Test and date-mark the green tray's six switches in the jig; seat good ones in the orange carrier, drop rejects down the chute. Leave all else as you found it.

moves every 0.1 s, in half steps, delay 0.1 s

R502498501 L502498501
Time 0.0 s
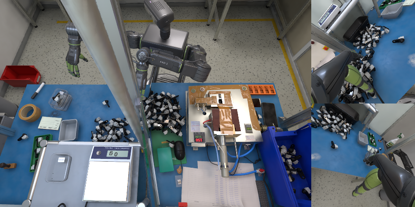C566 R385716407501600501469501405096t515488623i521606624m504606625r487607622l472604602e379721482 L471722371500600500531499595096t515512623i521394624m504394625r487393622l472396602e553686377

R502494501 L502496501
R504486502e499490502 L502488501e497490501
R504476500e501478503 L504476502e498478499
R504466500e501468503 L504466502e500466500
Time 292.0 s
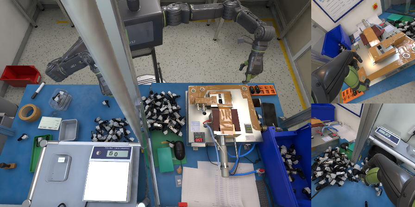C566 R456696353529596506524499403000t515538625i516555626m507544564r490542557l478541552e370689384 L614702380487599506499494600040t515491617i515416617m506457574r490460566l478461559e606674472

B508551500
B507546500
B506540500
B505532501
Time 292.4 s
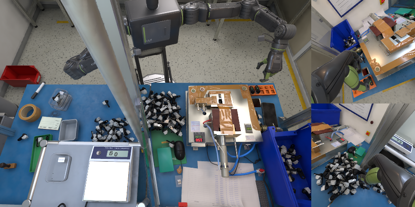C566 R478696355529596506523499403000t515538625i516555626m507544564r490542557l478541552e392689387 L637702381487599506499494600040t515491617i515416617m506457574r490460566l478461559e628673473

B503521501
B501509500
hold
hold
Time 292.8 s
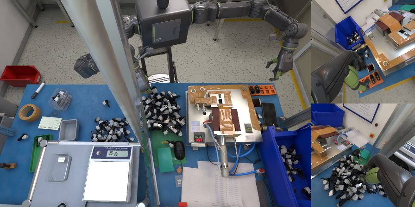C566 R489696356528596506524499403000t515538625i516555626m507544564r490542557l478541552e401689388 L647702383487599506499494600040t515491617i515416617m506457574r490460566l478461559e638673475

hold
hold
hold
hold
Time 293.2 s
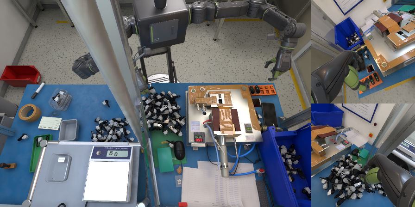C566 R487696356529596506524499403000t515538625i516555626m507544564r490542557l478541552e402689387 L646702383488599506499494600040t515491617i515416617m506457574r490460566l478461559e638673474

hold
hold
hold
R512498503505506498500 L477488498499496502500
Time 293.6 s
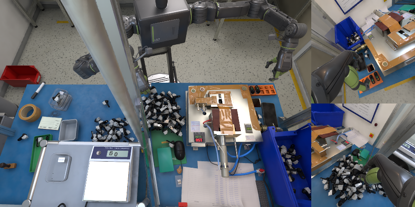C566 R488696356529596506524499403000t515538625i516555626m507544564r490542557l478541552e402689387 L646702383487599506499494600040t515491617i515416617m506457574r490460566l478461559e638673474

R530498506512512497500 L455478496496492505500
R545498508520516496500 L439470493495488506500
R553496510527520495500 L427466491495486506500
R556496512529522494500e563486462 L414464489494486508500
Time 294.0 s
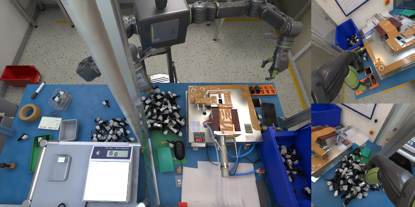C566 R496696358532594514514510402000t515538625i516555626m507544564r490542557l478541552e413688380 L636697381484599502492496600040t515491617i515416617m506457574r490460566l478461559e638673475

R558496513528522493500e555474469 L406464488493484510500
R558496513528522493500e555470473 L403468489493482510500
R558496513528524493500e546470478 L405472489494482508500
R560498514528524493500e554476480 L403474489493482510500
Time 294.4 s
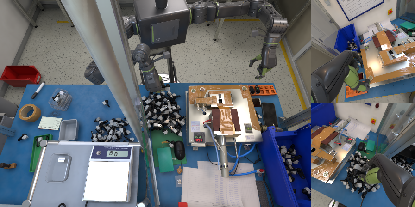C566 R508695360538588526500528404000t515538625i516555626m507544564r490542557l478541552e422684375 L619691379478598496482500598040t515491617i515416617m506457574r490460566l478461559e638672474

R558498513528522493500e548482483 L402478486493482510500
R558498513529522492500e545480486 L402482486493482510500
R558496513529524492500e550484489 L401486488493484510500
R558498513528522493500e559496489 L405492489493484510500
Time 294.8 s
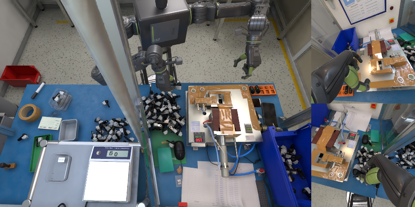C566 R522695363548579537486549414000t515538625i516555626m507544564r490542557l478541552e433679371 L598687375473596487468504595040t515491617i515416617m506457574r490460566l478461559e638669468

R558498513528522493500e555502491 L414494489494484508500
R557498515528524493500 L427496491496486509500
R559498515528524493500 L438500494497488507500
R559498515530522493500 L453500497497492505500
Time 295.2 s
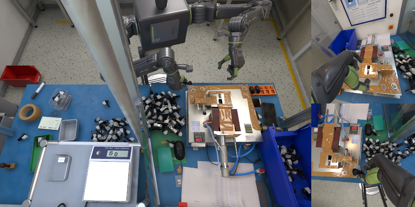C566 R536694365559568543474566430000t515538625i516555626m507544564r490542557l478541552e445678369 L579686373469593480457505590040t515491617i515416617m506457574r490460566l478461559e635665458

R557498515530522493500 L466500497498494504500e492486476
R557498515528522493500 L481498498
R557496515528522493500e541498502
R557498515528522493500e537488502 L496498503
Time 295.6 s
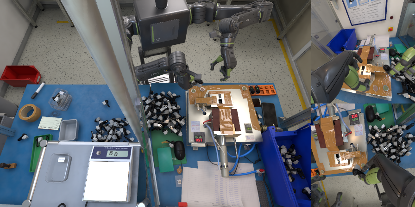C566 R550694368570555546468581451000t515538625i516555626m507544564r490542557l478541552e456680368 L572686371468592477453505588040t515491617i515416617m506457574r490460566l478461559e634662452

R553498515525522494500e536496504
R545496513521518494500e533506505
R537498511518516495500e529508505
R525498508513512495500
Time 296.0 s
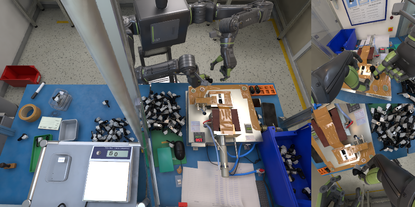C566 R562693371579544543465590473000t515538625i516555626m507544564r490542557l478541552e464679369 L572686372468592477453505588040t515491617i515416617m506457574r490460566l478461559e634662452

R515498505508508497500
R507498503505504498500
hold
hold
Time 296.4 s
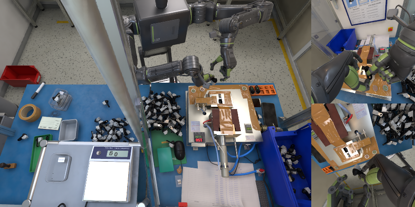C566 R567693372582539541465592482000t515538625i516555626m507544564r490542557l478541552e468680370 L572686372468592477453505588040t515491617i515416617m506457574r490460566l478461559e634662452

hold
hold
R495498502
hold
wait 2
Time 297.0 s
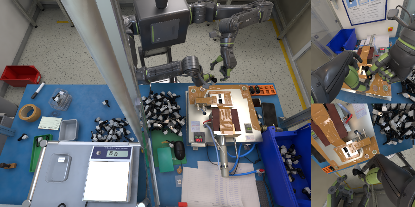C566 R567693372582539541465592482000t515538625i516555626m507544564r490542557l478541552e467680370 L572686372468592477453505588040t515491617i515416617m506457574r490460566l478461559e634662452

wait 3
L493508501499502493500
L487520498500504487500
L484528497500504487500
L487528496501502489500
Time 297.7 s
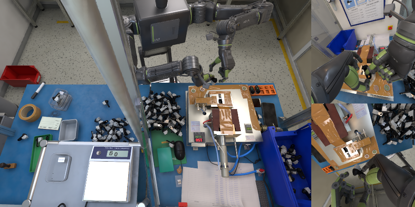C566 R567693372582539541465592482000t515538625i516555626m507544564r490542557l478541552e467680370 L571689371473594478455508589040t515491617i515416617m506457574r490460566l478461559e633662450

L488526497501502494500
L489522499
hold
L497500501
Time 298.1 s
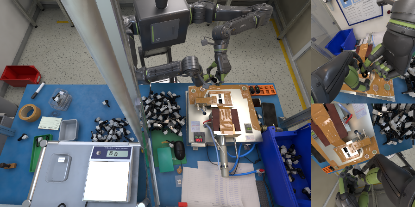C566 R567693371583539541465592483000t515538625i516555626m507544564r490542557l478541552e467680370 L569695370476595478456509590040t515491617i515416617m506457574r490460566l478461559e632663447

hold
hold
Rt503509498 L496498503t500497496i500504493
Lt500495492i500505492
Li500504493
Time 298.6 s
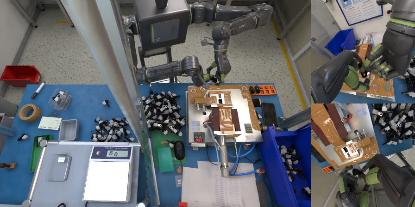C566 R567693372582539541465592482000t516538625i516554626m507544564r490542557l478541552e467680370 L569695370476595478456510590037t515489615i516418614m506457574r490460566l478461559e632663447

Lt501496494i500499501
Lt500499503i500503501m500500499r500500499
Lt500498503i501506500m500500497r500500497l501500498
Rt501510497
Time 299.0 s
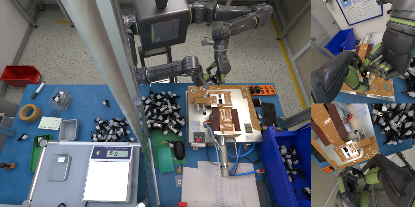C566 R567693372582539541465592482000t516537625i516554626m507544564r490542557l478541552e467680370 L569695370476595478456510590034t516487610i515419612m506457574r490460566l478461559e632663447

Lt500496500i501505498m500500497r500500497l501499497
Li500504498m500500497r500500497
Lm500500497l500500498
Lm500500497r500500497l500500498
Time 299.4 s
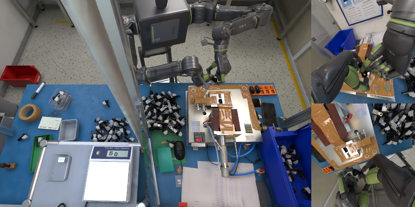C566 R567693372582539541465592482000t515537625i516554626m507544564r490542557l478541552e467680370 L569695370476595478456509589033t515487612i515421610m506457569r490460562l479460556e632663447

Rt501508498i501493498 Lm500500497l500500498
Rt500503499i500497499
Rt500499500i500501500 Lm500500497r500499498l500499498
Rt501496500i500503500
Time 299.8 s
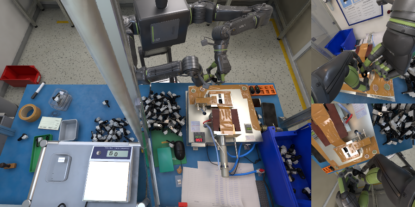C566 R567693372583539541465592482000t515537625i516555626m507544564r490542557l478541552e467680370 L569695370476595478456509590033t515487612i515421610m506457566r490460559l478460554e632663447

Rt501495500i500505500
Rt500493499i499508499m500499504r500499504l500499503 Lm500499499r500499499
Rt500497499i499505499m500500504l500499504
Rm500500504l500499503
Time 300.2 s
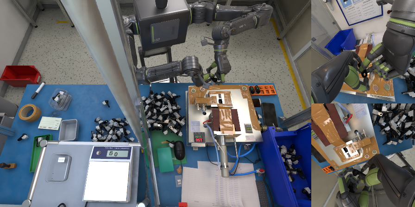C566 R567693372583539541465592482006t515531625i516561626m507544566r490542559l478540554e467680370 L569695370476595478456510590033t515487612i515421610m506456564r490459558l478459552e632663447

Rt500501500r500500502l500500502
Rm499500502r500500502l500500502
R493496501m499500502
R480490495t500501500r500500502l501500502
R465484485m500500502r500500502
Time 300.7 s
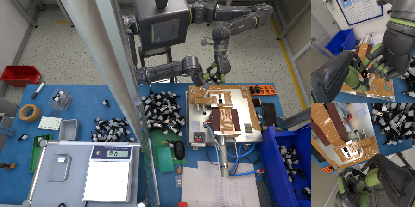C566 R567693372582539541465592482006t515531625i515562625m506544570r490541563l478540557e467680370 L569695370476595478456510590034t515487612i515421610m506456564r490458558l478459552e632663447

R451478478496496500500i500499500m500500502
R444480477492494498500m500500502l500500501 L498498499
R458494491482488496500m500500502r500499501 L506504492502506496500
R477512502474484494500m500500502l500499501 L516514486506514492500
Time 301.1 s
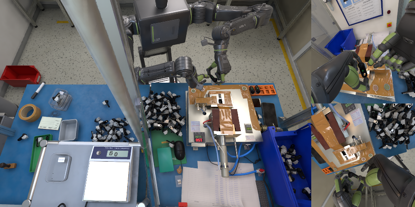C566 R558690367582540542466592479005t515532625i515562625m506544572r490541565l479540559e460680369 L569695370476595478456510590034t515487612i515421610m506456564r490458558l478459552e632663447

R490520511470482492500m500500502 L527522477509520486500
R495522511470482492500r500500501 L533526469511524483500
R492522512469480491500 L535528466513528482500
R490522511469480491500 L533528465513530482500
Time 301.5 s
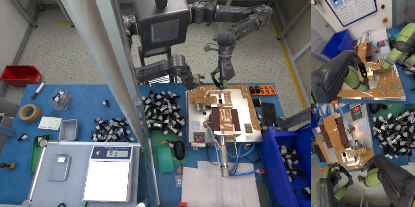C566 R555694368578545543475586456005t515532625i515562625m506544574r490540566l478539560e454682368 L575700365482598487470507595034t515487612i515421610m506456564r490458558l478459552e633665447

R492522512470482492500 L532530467511528481500
R492522512470482492500 L531534468511526481500e491502478
R493522514470480492500e477512502 L526540475510522485500e492504480
R492522512470482492500 L519542480507518490500
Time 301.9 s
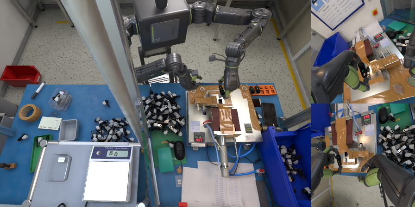C566 R553699370575550544488575435005t515532625i515561625m506544574r490541566l478539560e450686369 L583708358495600500492500600034t515487612i515421610m506456564r490458558l478459552e631666443

R492520512469482491500 L510538489503510493500
R492522512469482491500 L504530497
R493522514470482492500 L499514502
R491522514470480492500 L498502504500500500500
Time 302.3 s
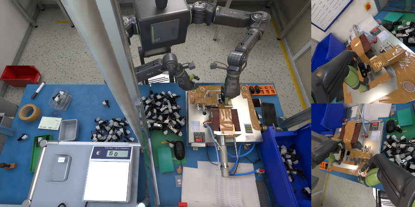C566 R552705373571556542503558418005t515532625i515561625m506544574r490541566l478539560e444689369 L586716355500600504500496600034t515487612i515421610m506456564r490458558l478459552e631669441

R492522512471480490500 L496498503
R492522512471482490500
R492522512470482492500
R492520512472484493500
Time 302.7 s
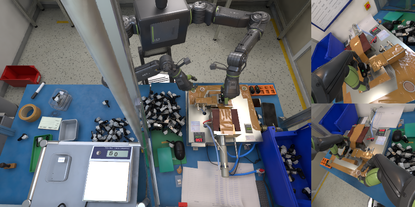C566 R551711375569561539520535409005t515532625i515561625m506544574r490541566l478539560e438695371 L586717355500600504500496600034t515487612i515421610m506456564r490458558l478459552e631669441

R495518511477486493500
R494514508480488495500
R495510506487490496500e485504504
R496506505490494497500
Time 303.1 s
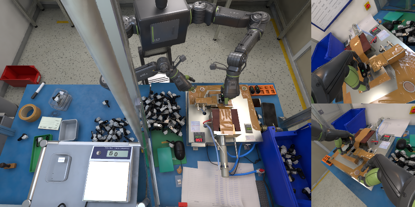C566 R550715377568565535530519407005t515532625i515561625m506544574r490541566l478539560e435698373 L586717355500600504500496600034t515487612i515421610m506456564r490458558l478459552e631669441

hold
R498498504498500499500
hold
hold
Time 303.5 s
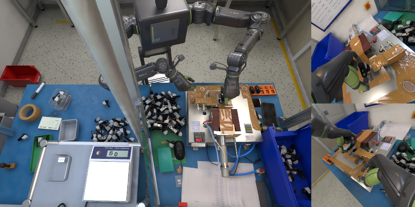C566 R550716377567566534533515407005t515532625i515561625m506544574r490541566l478539560e434698373 L586717355500600504500496600034t515487612i515421610m506456564r490458558l478459552e631669441

hold
R497498501
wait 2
L496502505497502492500
L492508507494506486500
L492508507494506486500
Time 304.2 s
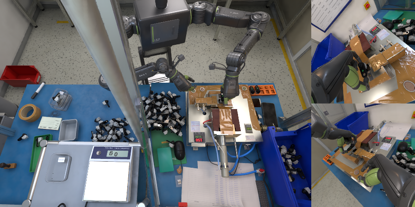C566 R550716377567565534533515407005t515532625i515561625m506544574r490541566l478539560e434698373 L586718355504600502502498600034t515487612i515421610m506456564r490458558l478459552e631669441

L493506505496504489500
L496506505
L497508501
L498508499
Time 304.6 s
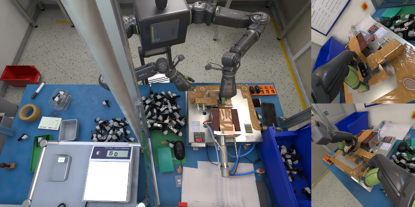C566 R550716377567565534533515407005t515532625i515561625m506544574r490541566l478539560e434698373 L586720356510599500504500600034t515487612i515421610m506456564r490458558l478459552e631670440

L497506496
L498506499
L497508501
L497510501
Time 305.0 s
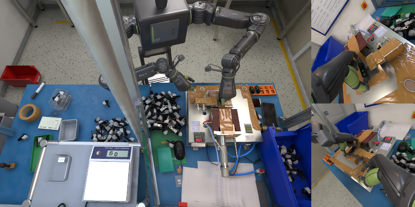C566 R550716377567565534533515407005t515532625i515561625m506544574r490541566l478539560e434698373 L586722355510600500504500600034t515487612i515421610m506456564r490458558l478459552e630671440

L496508503
L498504504
L499502502
hold
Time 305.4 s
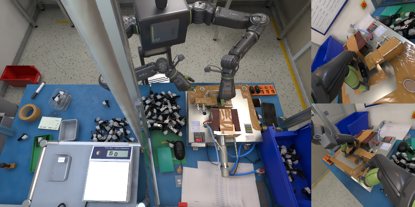C566 R549716377567565534533515407005t515532625i515561625m506544574r490541566l478539560e434698373 L586723355510600500504500600033t515487611i515421610m506456564r490458558l478459552e630671440

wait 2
Lt500498500i500502500
Lt499500500i500501500
Lt500502503i500498504
Lt500504507i500496507
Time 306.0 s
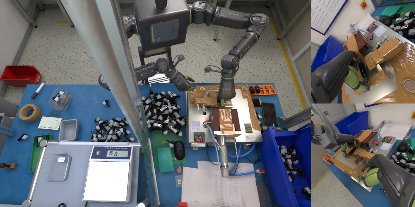C566 R549716377567565534533515407005t515532625i515561625m506544574r490541566l478539560e434698373 L586723355510600500504500600035t515487611i515420611m506456564r490458558l478459552e630671440

Li500497506
Lt499504505i500498503
Lt498504503
Lt498504502
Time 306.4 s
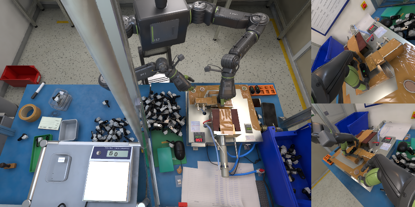C566 R549716377568565534533515407005t515532625i515561625m506544574r490541566l478539560e434698373 L585722355510600500504500600037t514488616i515417617m506456564r490458558l478459552e630671439

Lt500505502
L502508505t501506502
L502504505
L503500504
